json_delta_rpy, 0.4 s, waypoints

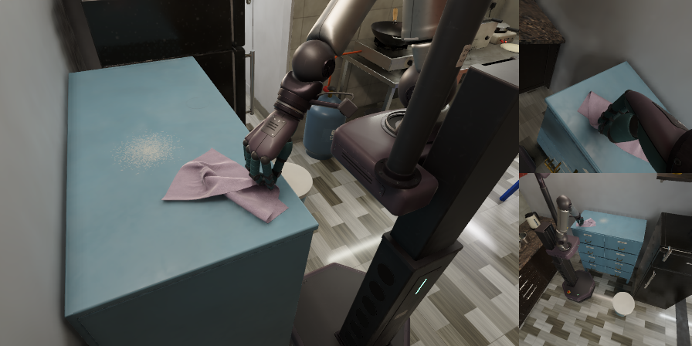R 34 393 1151, 0 0 -100, -35 94 0, 0, tips 14 39 125, 21 51 126, 3 50 126, -13 47 122, -28 49 109. Camera -372 610 1575, 68 -32 -66, -41 -91 2

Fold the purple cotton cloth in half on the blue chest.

{"arm": {"position": {"x": -11.7, "y": 17.5, "z": 30.5}, "rotation": {"roll": -0.2, "pitch": 0.0, "yaw": -1.6}, "thumb": {"thumb_x": 2.8, "thumb_y": 16.6, "thumb_z": -5.8}, "index": {"index_x": -0.4, "index_y": -12.6, "index_z": -4.8}, "middle": {"middle_x": 1.2, "middle_y": -5.5, "middle_z": -3.0}, "ring": {"ring_x": 0.0, "ring_y": 0.7, "ring_z": -0.1}, "little": {"little_x": 0.0, "little_y": 0.8, "little_z": -0.1}}}
